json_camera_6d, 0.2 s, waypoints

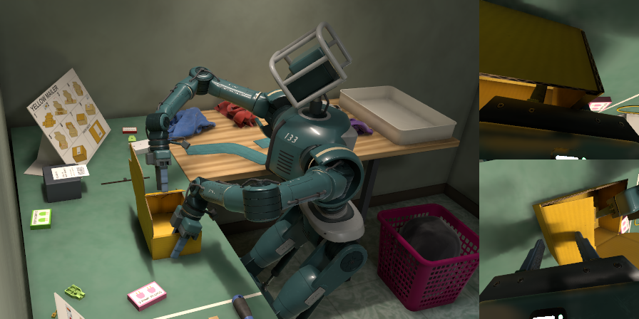R -248 90 1648, 6 100 7, 35 4 -94, 60. L -196 266 1508, -44 87 22, 38 41 -83, 38. Base. Camera 991, 9 -87 -48
{"right": {"position": [-0.248, 0.090, 1.648], "rotation": [0.935, -0.080, 0.345, 0.349, 0.045, -0.936], "gripper": 0.060}, "left": {"position": [-0.196, 0.266, 1.508], "rotation": [0.810, 0.282, 0.514, 0.383, 0.411, -0.828], "gripper": 0.038}, "base": [0.000, 0.000, 0.000]}

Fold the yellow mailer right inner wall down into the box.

{"right": {"position": [-0.245, 0.111, 1.641], "rotation": [0.935, -0.080, 0.345, 0.353, 0.131, -0.926], "gripper": 0.060}, "left": {"position": [-0.198, 0.274, 1.511], "rotation": [0.803, 0.290, 0.521, 0.393, 0.401, -0.828], "gripper": 0.038}, "base": [0.000, 0.000, 0.000]}
